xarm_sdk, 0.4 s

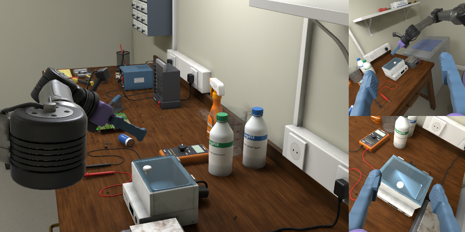R 484 -444 1054, 74 -33 -59, -40 -92 0, 80. L 375 73 1238, -3 -99 -11, -100 3 1, 100. Camera -282 -960 1418, 83 43 -34, 46 -89 0
right.set_servo_cartesian([483.5, -444.2, 1054.4, 180.0, -54.0, -23.7])
right.set_gripper_position(683)
left.set_servo_cartesian([375.5, 73.4, 1237.9, 174.3, -83.6, -85.8])
left.set_gripper_position(850)

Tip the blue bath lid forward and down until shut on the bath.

finish()
